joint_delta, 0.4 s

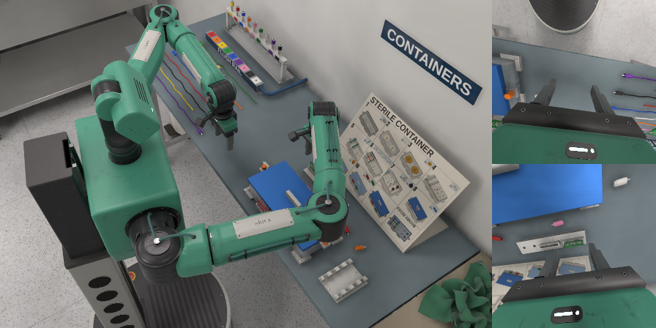R joints 92 8 -92 76 92 -88 56, 629 54 105, 1 0 -100, -21 98 0, 58. L joints 103 60 -104 141 -88 84 -89, 372 232 108, 0 0 -100, -21 98 0, 70. Torso joints 606. Base. Camera 83 -794 1274, 21 60 -77, 94 -34 0

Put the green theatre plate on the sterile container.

R474500490495479519492500 B500500500
